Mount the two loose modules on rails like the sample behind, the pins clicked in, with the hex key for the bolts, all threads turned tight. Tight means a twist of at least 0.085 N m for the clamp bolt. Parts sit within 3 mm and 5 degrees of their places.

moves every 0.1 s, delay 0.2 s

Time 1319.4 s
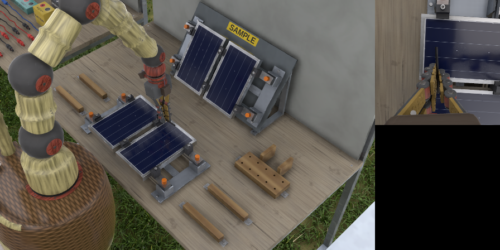C548 R476838571511599490434500425004e425688528

R482499498500557500500
R484499501500552501500
R488499503500541501500
R493498502499526501500
R498497500500508500500
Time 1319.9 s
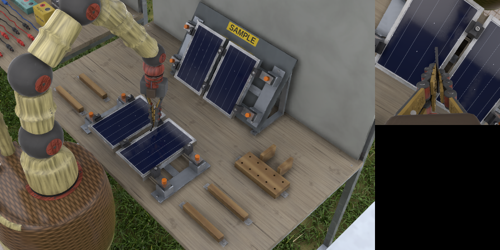C548 R466838569496599486404500529004e425689528

R502496497500490500500
R507494495501475500500
R511495495501463500500
R515496496501452500500
R517497499500445500500
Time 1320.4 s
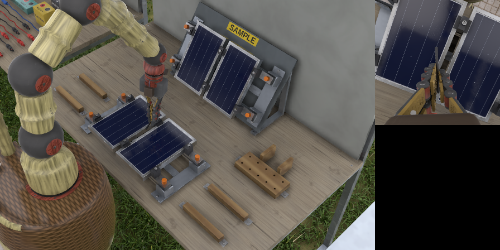C548 R465838569494599486408500539004e425689528

R518497503500442500500
R516498506501442500500
R514498509501442500500
R511498512501442499500
R508498514501443500500
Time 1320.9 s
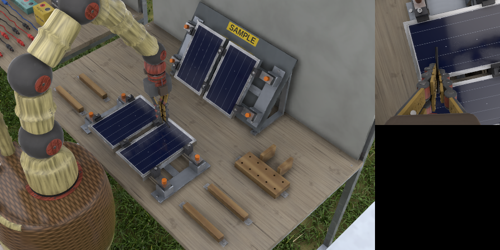C548 R475837570508599488421499438004e425688527

R504498515501445500500
R501499514501448500500
R499499513501451500500
R496498512500452500500
R493498511500453500500
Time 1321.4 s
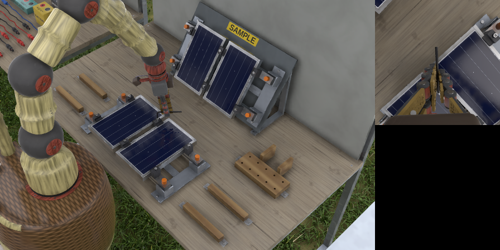C548 R478836578515599502514500401004e425687527

R491498510501453500500
R489498509501453501500
R488498507500453501500
R487498504500453500500
R485499501501452500500
